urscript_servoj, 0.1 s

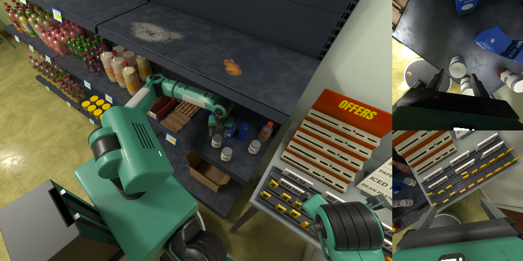R joints 131 85 -79 132 -73 113 -120, 357 -410 371, 41 -9 -91, -21 -98 0, 110. L joints 85 28 -81 107 87 -98 119, 525 64 120, 0 1 -100, 64 -77 0, 65. Torso joints 441. Base. Camera 40 -248 916, 43 41 -81, 71 -70 2
servoj([2.2878, 1.4833, -1.3725, 2.3016, -1.2721, 1.9773, -2.0894]) # right
rq_move(0) # right
servoj([1.4828, 0.4874, -1.4077, 1.8733, 1.5266, -1.7132, 2.0706]) # left
rq_move(104) # left
set_torso([0.441])
set_base([0.000, 0.000, 0.0000])

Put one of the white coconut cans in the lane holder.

servoj([1.4754, 0.4916, -1.4089, 1.8777, 1.5164, -1.7038, 2.0784]) # left
